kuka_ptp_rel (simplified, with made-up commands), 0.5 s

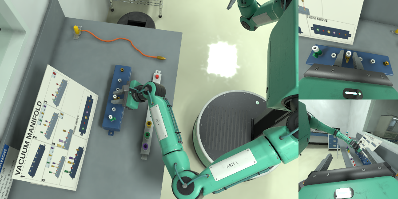R joints 8 24 33 139 -66 88 -45, 371 -246 334, 28 96 -7, 91 -24 33, 110. L joints 65 34 -83 100 17 -69 -102, 720 129 78, 79 1 -61, 1 -100 0, 30. Torso joints 621. Base. Camera 505 548 1217, 6 -36 -93, -99 -16 0

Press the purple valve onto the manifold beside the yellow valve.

R: PTP_REL {A1 0.03, A2 0.01, A3 -0.04, A4 -0.06, A5 -0.02, A6 0.00, A7 -0.01}
L: PTP_REL {A1 -0.59, A2 2.00, A3 -0.03, A4 14.38, A5 -1.32, A6 -11.77, A7 3.86}
